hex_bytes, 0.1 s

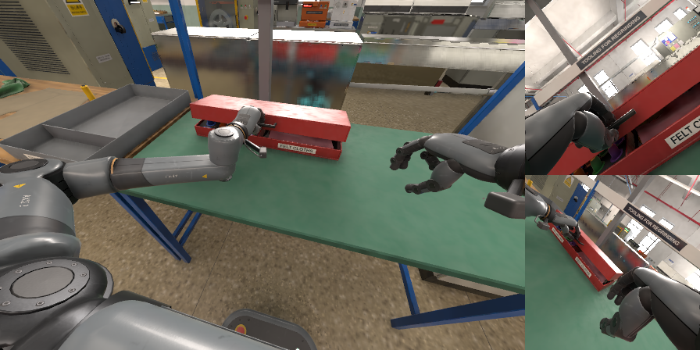R 291 254 246, -3 95 30, -12 -31 94, 34, tips 17 22 123, 26 72 124, 6 72 124, -13 40 67. L -13 316 537, 21 72 66, -21 70 -69, 0, tips 17 -46 121, 25 -60 124, 6 -57 124, -14 -42 56. Base. Head 14 46. Camera 423, 0 72 70, 100 0 0

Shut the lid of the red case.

800800800800800800A54800800800800800800800800800800800800802822815800800800FFF800800800800800800800800800800800800800800800800800
